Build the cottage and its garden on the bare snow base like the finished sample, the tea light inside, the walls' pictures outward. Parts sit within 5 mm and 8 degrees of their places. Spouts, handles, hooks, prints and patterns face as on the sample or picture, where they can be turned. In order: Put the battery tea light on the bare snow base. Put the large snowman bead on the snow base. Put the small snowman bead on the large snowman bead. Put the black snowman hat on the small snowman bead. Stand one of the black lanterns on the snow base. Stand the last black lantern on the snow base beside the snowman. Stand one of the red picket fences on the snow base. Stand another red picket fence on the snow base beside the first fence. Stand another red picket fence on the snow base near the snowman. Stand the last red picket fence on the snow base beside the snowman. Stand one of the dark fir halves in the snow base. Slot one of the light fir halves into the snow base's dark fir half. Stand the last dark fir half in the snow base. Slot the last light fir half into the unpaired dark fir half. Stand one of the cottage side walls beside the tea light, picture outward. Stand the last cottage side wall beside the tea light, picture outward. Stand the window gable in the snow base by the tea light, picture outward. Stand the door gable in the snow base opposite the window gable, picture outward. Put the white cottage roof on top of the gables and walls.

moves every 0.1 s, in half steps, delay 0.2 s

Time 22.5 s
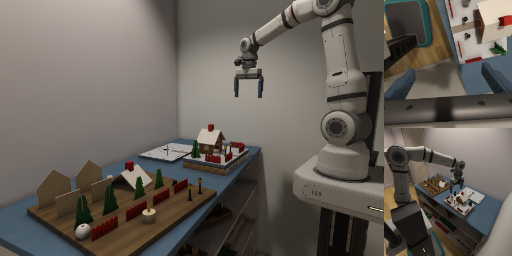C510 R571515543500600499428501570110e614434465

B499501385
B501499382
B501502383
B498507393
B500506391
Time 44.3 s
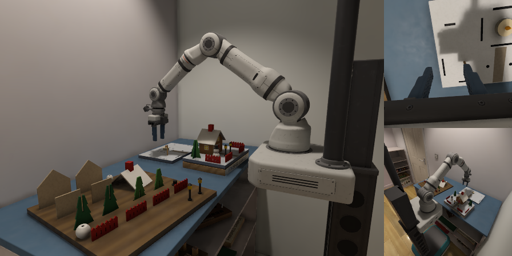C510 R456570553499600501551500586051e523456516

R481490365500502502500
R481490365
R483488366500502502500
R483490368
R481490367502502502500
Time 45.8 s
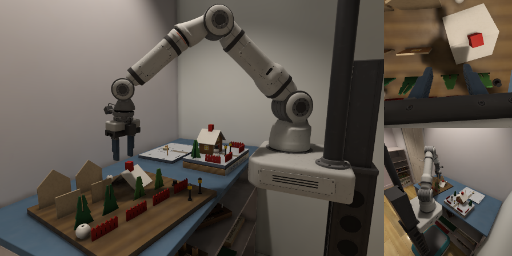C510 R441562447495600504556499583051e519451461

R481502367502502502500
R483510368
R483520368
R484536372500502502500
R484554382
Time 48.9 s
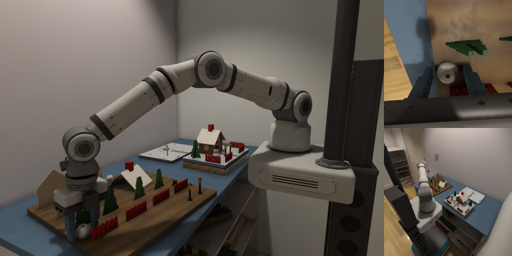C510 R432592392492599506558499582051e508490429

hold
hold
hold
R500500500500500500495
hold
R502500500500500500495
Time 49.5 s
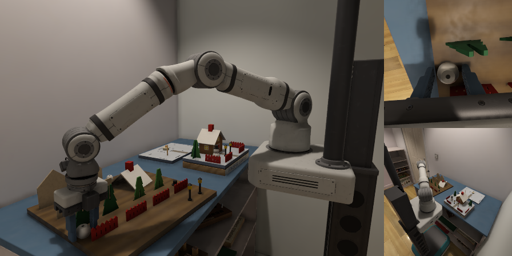C510 R432592392492599506558499582041e508490429

hold
R500498500500500500495
hold
R500500500500500500495
hold
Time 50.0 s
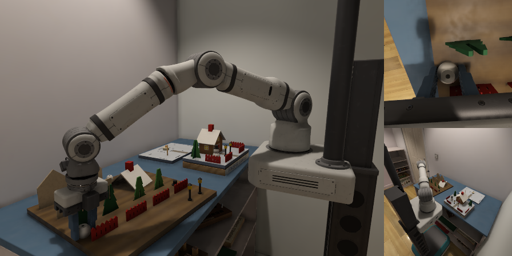C510 R432592392492599506558499582034e508490429

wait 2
R500486500
R500468500
R502440500
R503416505
R506396522
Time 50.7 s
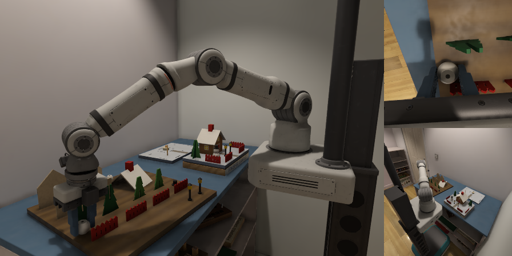C510 R432586392492599506558499582034e509486430

R509390545500502500500
R514406577
R517430602500504500500
R522454617
R523470623500504498500
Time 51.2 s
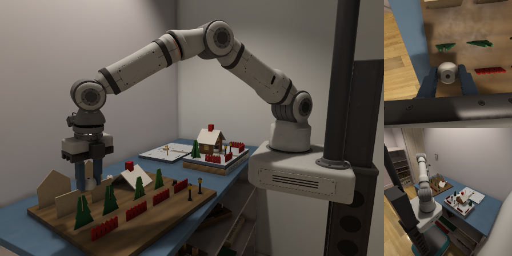C510 R435562406492599506559500581034e516464440

R524484628
R524494628502504498500
R524502628502504500500
R524506628
R524508628500502500500
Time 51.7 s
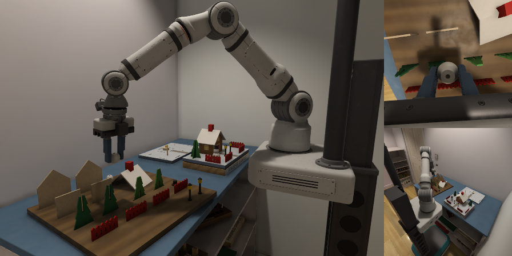C510 R442558439492600506561500579034e522449457

R524510628500504500500
R525512626
R525512626502504500500
R524512628
R524512628502504498500
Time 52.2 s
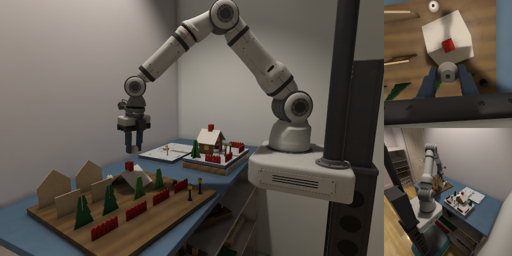C510 R449560473492600506563500577034e526443473

R524512628
R524512628500504500500
R524510628500504500500
R524512628502504500500
R525512626502504500500
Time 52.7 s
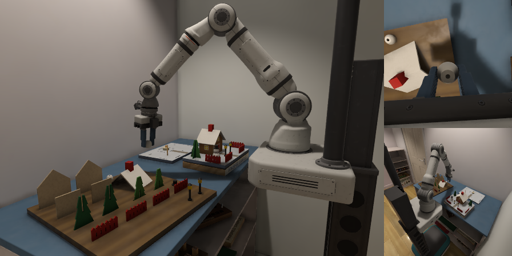C510 R456564506493600506566500575034e528442490

R525512626
R524510628500504500500
R524512628
R524512628502504498500
R525512626
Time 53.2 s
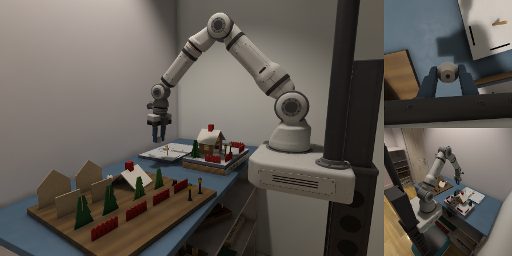C510 R462567540493600506568501573034e529446507

R522518611502504500500
R518524590
R511528555
R505528524
R501516504
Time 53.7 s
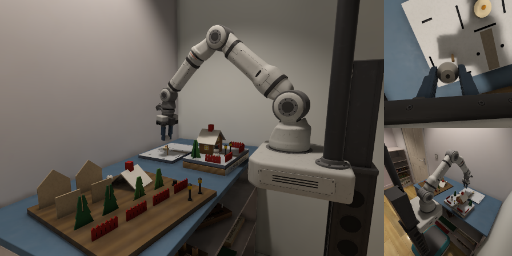C510 R468573565493600507570500572034e530453521

R500506500
hold
hold
R500506498
R500512498
R500514498
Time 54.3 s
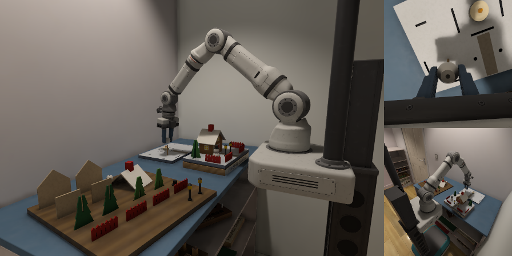C510 R468575566493599507570500572034e529455522

R500510500
R502514500
R502522500
R500536500
R500544500
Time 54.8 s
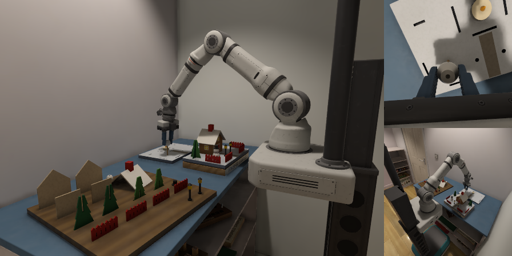C510 R468580566493599507570500572034e527457523

R500548500
R500544500
R500534500
R500522500
hold
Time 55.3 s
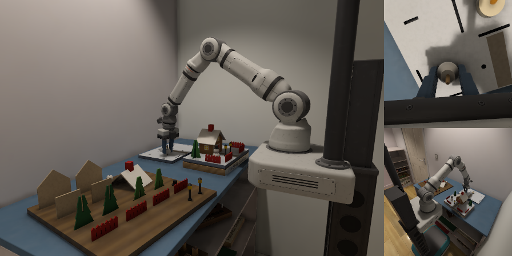C510 R468591566493599507570500572034e523463525

hold
R500502500500500500515
hold
hold
hold
hold
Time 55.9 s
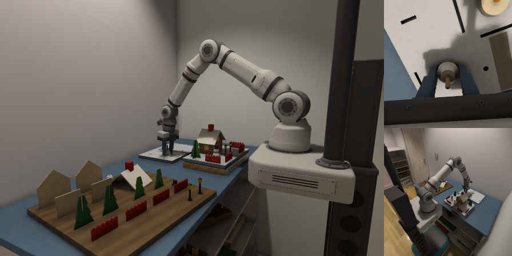C510 R468592566493599507570500572044e523464526

hold
R500486498
R502468498
R502438500
R498418498500500500495
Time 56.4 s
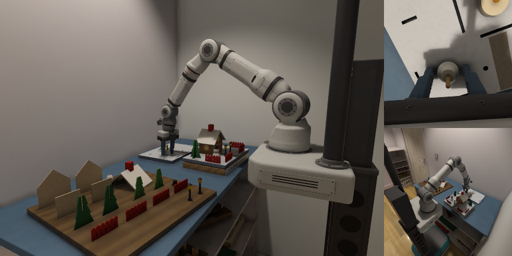C510 R468589566493599507570500572049e524462525

R488416479498502500500
R477432454
R459458424498502498497
R445482401497502495500
R436498388497504495500
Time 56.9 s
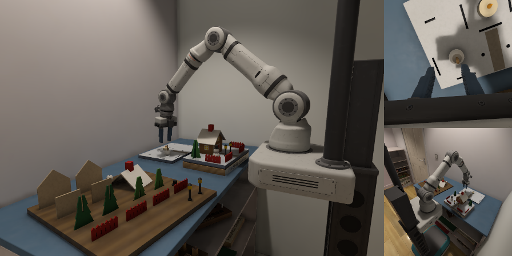C510 R463571557493600506571500571041e527452516

R435508384496504497500
R436512384496504499500
R436512384496504497500
R436512386496504497500
R436512384496504497500
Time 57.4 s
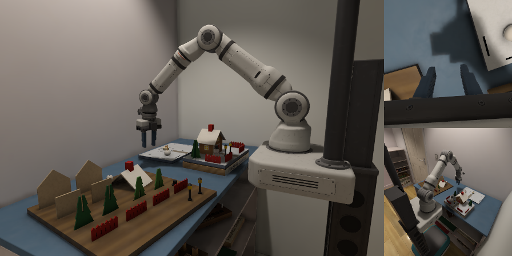C510 R446573528497600504573499568041e517456502

R436510384496504499500
R436510384496504499500
R436514386496504497500
R438516389496504497500
R447528403496502499500
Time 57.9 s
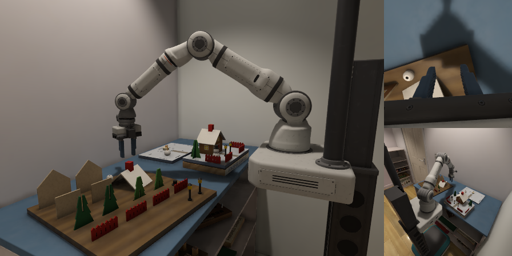C510 R429576498500600502576499565041e506466487

R457536421496502499500
R475538454
R488532479
R497518495
hold
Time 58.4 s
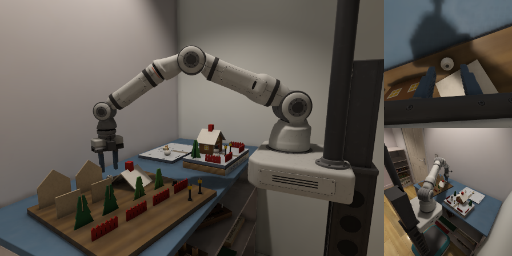C510 R419585480501600500577499564041e499479479

hold
hold
R504508501
R504518501
R502530500
R500534500
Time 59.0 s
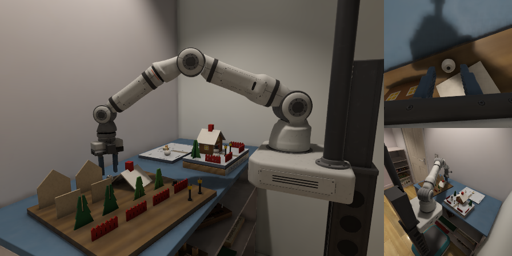C510 R419587480501600500577499564041e499480479

R500526500
R500512500
R502504500
hold
R500500500
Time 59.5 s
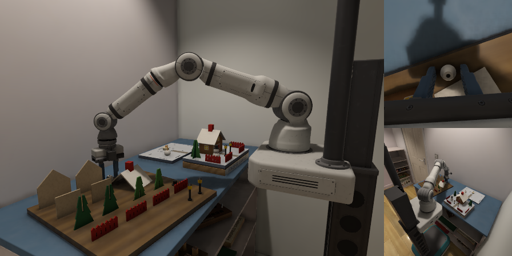C510 R419593480501600500577499564041e497484479

R500500500500500500495
hold
hold
R500498500500500500495
R500498500500500500495
R500498500500500500495
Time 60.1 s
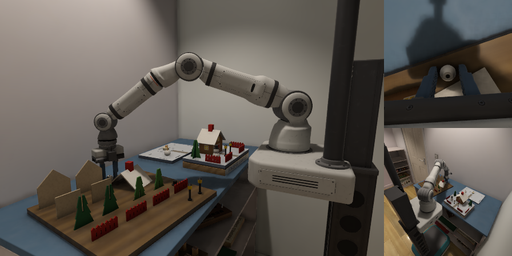C510 R419593480501600500577499564033e497484479

R500500500500500500495
R500500500500500500495
R500500500500500500495
hold
R500500500500500500495
hold
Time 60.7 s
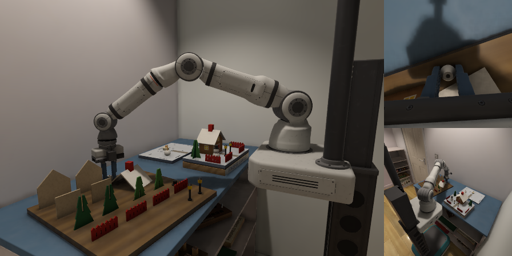C510 R419593481501600500577499564025e497484479

hold
R502488500
R505472505
R515456526500502500500
R530450553
R546458583500504500500
R556470602500506500500
R561480609500506500500
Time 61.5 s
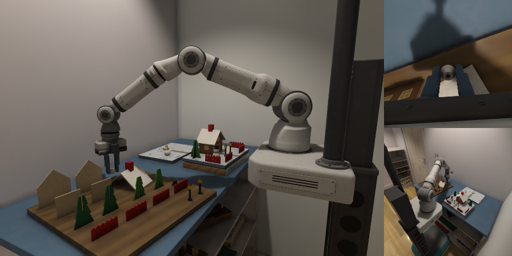C510 R423584488501600500578500563025e502473485

R562482611500506500500
R562482611500506498500
R562480613500506498500
R562480613500506498500
R562480611500506500500
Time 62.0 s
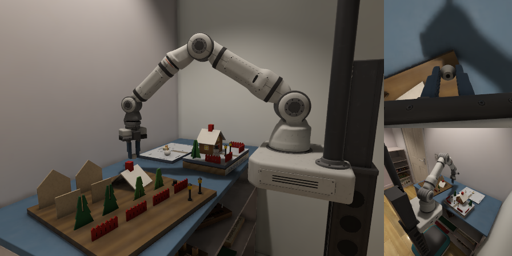C510 R440578517501600499581500559025e512462500

R562482611502506500500
R562480611502506500500
R562480611500506498500
R561482609500506498500
R553492597
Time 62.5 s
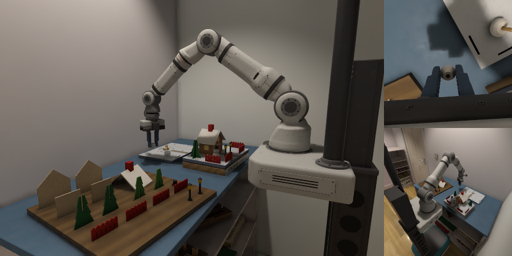C510 R456573546500600499584500554025e522456515

R543504579500504500500
R527516549
R512522523
R503516507
hold
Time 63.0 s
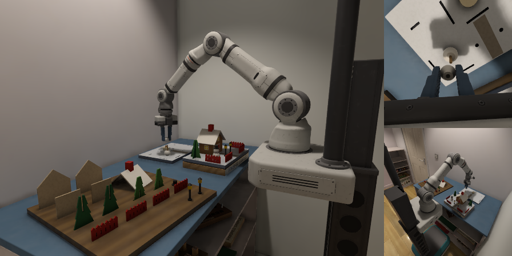C510 R467574566501600498586500551025e527458524

hold
hold
R500506498
R500512498
R500512498
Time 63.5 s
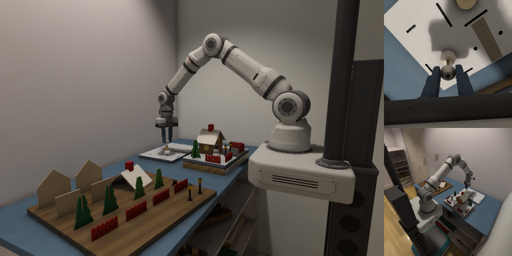C510 R468576566501600499586500551025e527459524

R500510500
R500512500
R502516500
R500524500
R500532500
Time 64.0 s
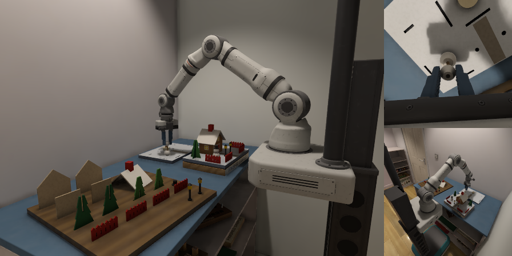C510 R468579566501600499586500551025e525460525

R500530500
R500520500
hold
hold
hold
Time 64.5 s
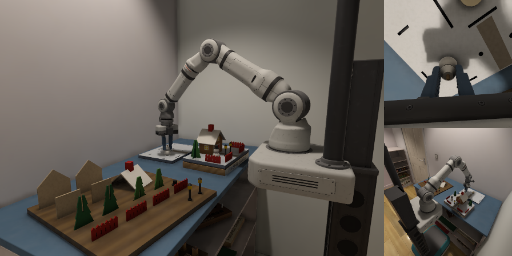C510 R468585566501600499586500551025e524464526

R500500500500500500516
hold
hold
hold
hold
hold
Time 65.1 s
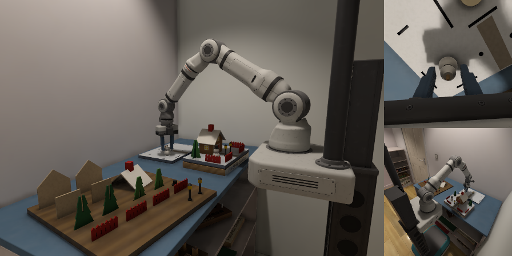C510 R468585566501600499586500551041e524464526

R502486500
R502468498500500500495
R502444490
R503432474
R511446437500498500497
R519470402500494500500
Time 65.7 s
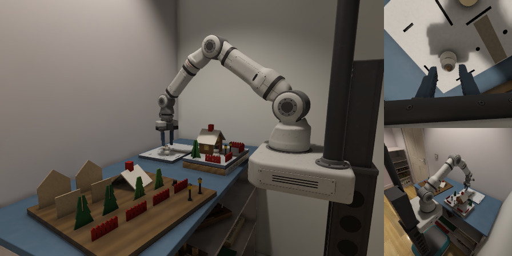C510 R468575564500600499586500551036e527457523

R522492378500494500500
R523506370500494500500
R526516368500494500500
R526518367500494500500
R524516366500494500500
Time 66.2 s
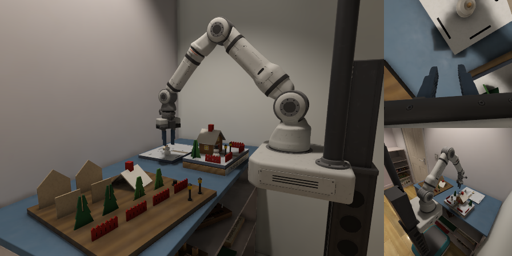C510 R473573533500600500583500555033e530445507

R524516368498494500500
R524516368498494500500
R524518368500494500500
R524516366500494500500
R524518368498494500500
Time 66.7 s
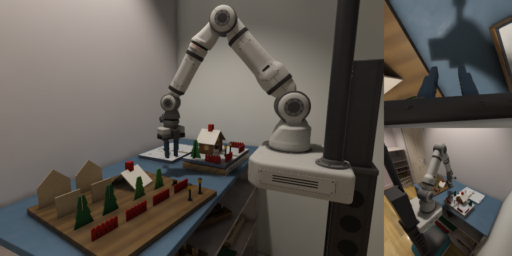C510 R480578498500600500580499560033e530441489

R523520382498494500500
R519526402498494500500
R512528435
R505528468
R500516490
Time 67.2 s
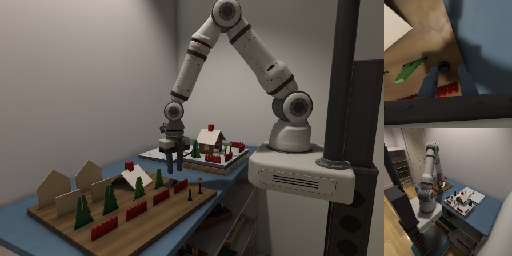C510 R485584471501600500577499564033e527442473

R500506498
R500500500500500500500
hold
hold
R498506502
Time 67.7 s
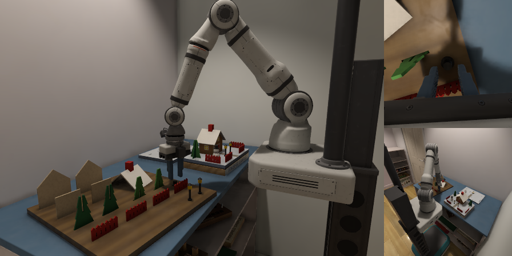C510 R485586470501600500577499564033e525443472

R498514502
R498522502
R500526500
R502520500
R500512500
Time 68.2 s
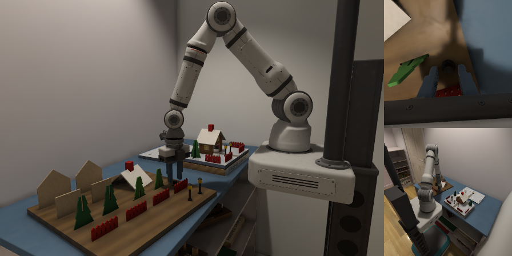C510 R485590470501600500577499564033e522446472

hold
hold
R500500500500500500495
hold
R500500500500500500495
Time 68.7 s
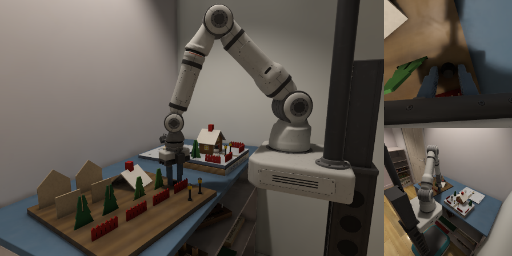C510 R484592470501600500577499564030e521447472

R502498500500500500495
R502498500500500500495
R500500500500500500495
R500500500500500500495
R500500500500500500495
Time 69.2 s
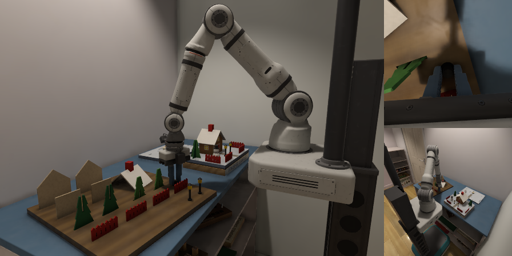C510 R485592470501600500577499564018e521447472

hold
R500500500500500500495
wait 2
R500486500
R499472506
R496458530
R492452560500502500500
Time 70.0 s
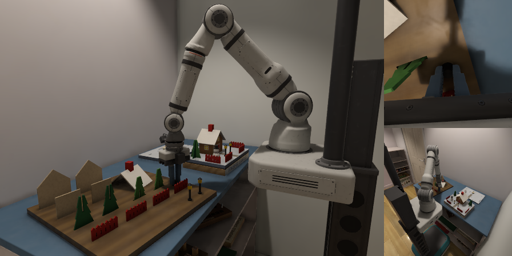C510 R484590470501600500577499564016e523445473

R483460590500504500500
R478472612500506500500
R476480624500506500500
R477480628502506500500
R477480626502506500500
